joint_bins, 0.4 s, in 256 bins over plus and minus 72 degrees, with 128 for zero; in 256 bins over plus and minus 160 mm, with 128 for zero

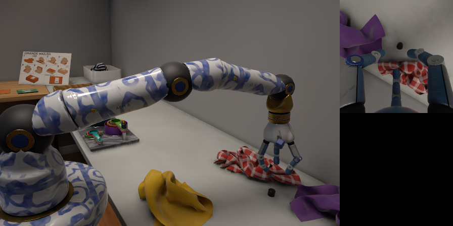R joints 13 67 1 33 -6 73 -110, 715 -172 113, 9 -11 -99, -14 98 -12, 54, tips 0 -35 147, 30 17 147, -30 17 147. Torso joints 578. Base. Camera 66 -555 503, 50 80 -33, 85 -52 4

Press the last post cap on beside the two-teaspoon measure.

128 131 128 134 128 119 129 97 128 128 128 128 128 128 128 128 128 128 128 128 128
